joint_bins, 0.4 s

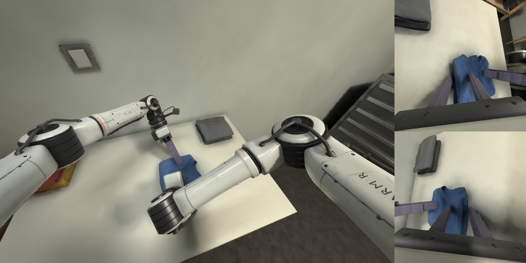R joints 78 -7 -116 104 -139 90 16, 388 61 35, 59 -4 -81, -78 -30 -55, 52. L joints 70 19 -83 45 -71 88 -43, 500 105 34, -39 -41 -83, -79 -31 53, 51. Torso joints 402. Base. Head 3 46. Camera 151 4 572, 70 3 -72, 5 -100 0

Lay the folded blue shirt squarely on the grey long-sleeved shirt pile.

128 127 128 126 128 127 127 97 127 128 128 129 128 127 129 95 128 128 128 128 128 128
